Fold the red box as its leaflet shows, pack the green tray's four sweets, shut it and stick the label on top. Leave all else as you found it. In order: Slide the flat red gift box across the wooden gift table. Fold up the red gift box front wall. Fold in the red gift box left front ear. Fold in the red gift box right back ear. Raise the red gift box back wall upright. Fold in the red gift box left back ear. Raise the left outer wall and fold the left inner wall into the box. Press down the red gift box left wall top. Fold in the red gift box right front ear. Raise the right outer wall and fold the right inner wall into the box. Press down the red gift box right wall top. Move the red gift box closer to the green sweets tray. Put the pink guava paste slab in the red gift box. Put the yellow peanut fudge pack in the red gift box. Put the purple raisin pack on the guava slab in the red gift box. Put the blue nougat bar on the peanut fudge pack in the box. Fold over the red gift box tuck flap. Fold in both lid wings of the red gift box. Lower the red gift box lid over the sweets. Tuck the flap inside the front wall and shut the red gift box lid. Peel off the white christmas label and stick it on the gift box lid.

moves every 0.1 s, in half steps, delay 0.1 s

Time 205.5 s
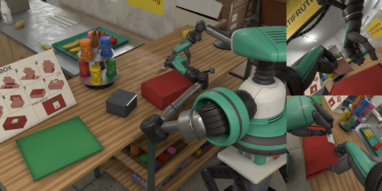C536 R552697593511599489401512503041t515519624i521575625m504575625r487576622l473578609e645676573 L537686577445553565534585459000t515459623i521448625m505445624r487447621l472448610e513704475

R505498513500488500500t500499500 L520500514
Rm500500499 L504502504
L502516498
Ri500499500 L504534496498500498500
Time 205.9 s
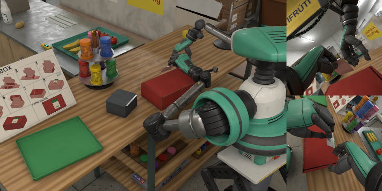C536 R553697596512599490401512495043t515518624i521576625m504575625r487576622l473578609e642675573 L541687580448553567533585458000t515459623i521448625m505445624r487447621l472448610e515704478

L505544491496500496500
L507544489494500497500
L510540485493500495500e501510490
L514534480493500495500
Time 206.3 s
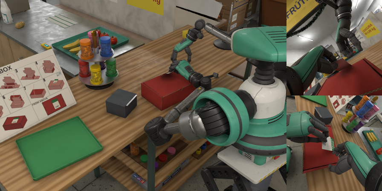C536 R553697596512599490401512495042t515518624i521575625m504575625r487576622l473578609e643675573 L542696578449557565535582455000t515459623i521448625m505445624r487447621l472448610e516707475

L516532478491500493500
L514532480489500491500
L512528485489500493500
L511524487491500493500
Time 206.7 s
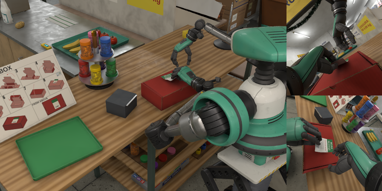C536 R553697596512599490401512495042t515518624i521575625m504575625r487576622l473578609e643675573 L545704574453564561539577450000t515459623i521448625m505445624r487447621l472448610e517710473

L505514493
L502504498498500498500
hold
hold
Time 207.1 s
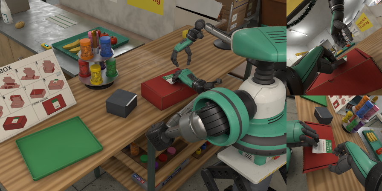C536 R553697596512599490401512495042t515518624i521575625m504575625r487576622l473578609e643675573 L547706572455567559541574447000t515459623i521448625m505445624r487447621l472448610e518711472

hold
Lt501495498m500503498
L500498500
hold
hold
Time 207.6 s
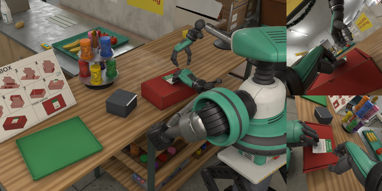C536 R553697596512599490401512495042t515518624i521575625m504575625r487576622l473578609e643675573 L547706573455567559541574447000t515459623i521448625m505446623r487447621l472448610e518711472

hold
R478512478500504500500 L500498500500498500500
R455526457500508500500 L500498500500496500500
R446536445500512498500 L500500500500496500500
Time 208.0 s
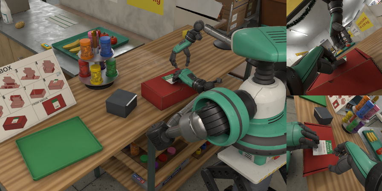C536 R550699593512599490401512497042t515518624i521575625m504575625r487576622l473578609e642675572 L547706573454567558542574448000t515459623i521448625m505446623r487447621l472448610e518711473

R448540447500512500500e479514492 L500500500500496500500
R468540465500510500500 L500500500500496500500
R488534485500508500500
R500528496 L502500500
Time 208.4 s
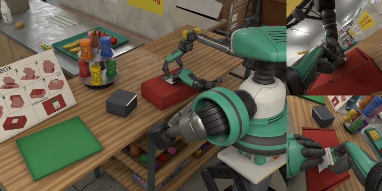C536 R541707584512599489401513505042t515518624i521575625m504575625r487576622l473578609e638679571 L546706573453567557543574449000t515459623i521448625m505446623r487447621l472448610e520711474

R502520498500504500500m500501501 Lt501496499i500504499m500501500
Lt500498500i500501500m500500501
R502518500i500501500r500501501 Lt500501500i500499500m500499500r500499500l500499500
Rm500503502r500502501 Lm500498500r500498500l500498500
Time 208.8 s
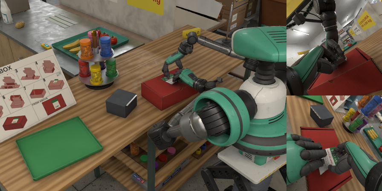C536 R541708584510599490401511507041t515518624i521574625m504573624r487574621l473578609e639680571 L547706572452567557543574449000t515460623i521447625m505446624r487447621l472448610e520711474

Rm500504503 Lt500502500i500498500m500497500r500497500l500497500
Ri501502501 Lt500503500i500497500m500496500r500497500l500497500
Rm500505503r500503501 Lt500507500i500492500m500494500r500493500l500494500
Ri501502501m500506503 Lt500515500i500486500m500488501r500488500l500486500
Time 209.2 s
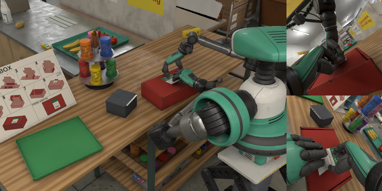C536 R541708584510599490401510508041t515518624i521574625m504572624r487574621l473578609e639680571 L547706572452567557543574449004t515462623i521445625m505443623r487444621l473444610e520711474

Rm500507503r500504501 Lt500520500i500485500m500487501l500484500
Lt500518500m500491501r500489501
Ri500503500m500508504 Lt500516500m500495501l500493499
Lt500516501
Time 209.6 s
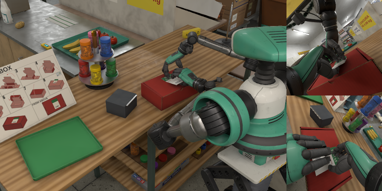C536 R541708584510599489401510508041t515518624i521574626m504573624r488575621l473578609e639680571 L546706573452567557543574449030t516475622i521429625m504429625r487430621l473428610e520711474

Rm500509504r500504501
L504502498t499515502
Rm500510504r500504500 Lt499515502
Ri499500500m500511504 Lt499514502
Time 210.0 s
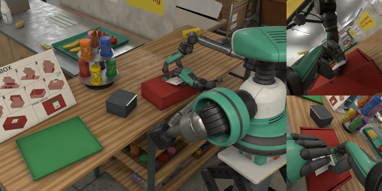C536 R541708584509599490401510508042t515518624i521577626m504573625r488576622l473578609e639680571 L547705572452567557543575449035t516478623i521428625m504428625r487427622l473425609e520711474

Ri500499500
Ri500498500m500511504 L498506500
Rm500512504 Lt499514501
L500506500
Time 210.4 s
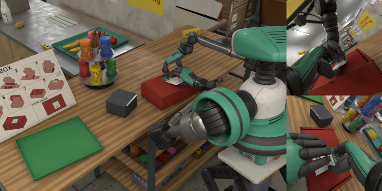C536 R541708584509599490401510508041t515518624i521576626m504573625r488578622l473578609e639680571 L547705572452567557543575449036t516480624i521428625m504428625r487427622l473425609e520711474

Rm500513504r499500501 Lt498513501
L500506500t498512501
Rr500499500 L500504500
Rm501514504 L502504496t498511501
